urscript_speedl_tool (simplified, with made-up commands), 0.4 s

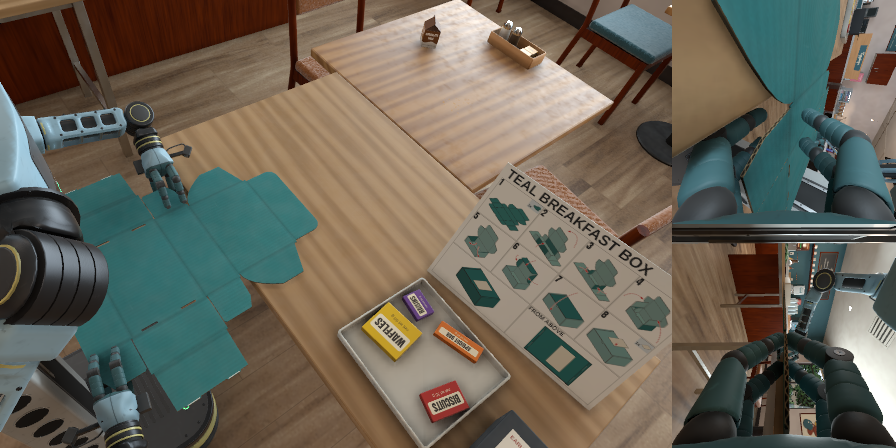R -331 897 314, -45 -1 90, 0 -100 -1, 0, tips 18 -5 131, 19 9 131, -19 8 132, -19 -6 131. L -285 895 695, 46 45 -76, 28 -89 -36, 35, tips 19 26 131, 19 -25 131, -19 -26 132, -19 25 131. Base. Camera 899, 9 80 59, 99 -11 0

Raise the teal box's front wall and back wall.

right: speedl(in_tool([0.000, 0.000, 0.000, 0.00, 0.00, 0.00]), a=5)
right: rq_move(255)
right: set_thumb([0.000, 0.000, 0.000])
right: set_index([0.000, -0.003, -0.001])
right: set_middle([0.000, 0.000, 0.000])
right: set_ring([0.000, 0.000, 0.000])
left: speedl(in_tool([0.001, 0.001, 0.002, 0.00, 0.00, 0.00]), a=5)
left: rq_move(175)
left: set_thumb([0.000, 0.000, 0.000])
left: set_index([0.000, 0.000, 0.000])
left: set_middle([0.000, 0.002, -0.002])
left: set_ring([0.000, 0.000, 0.000])
set_base([0.000, 0.000, 0.000])
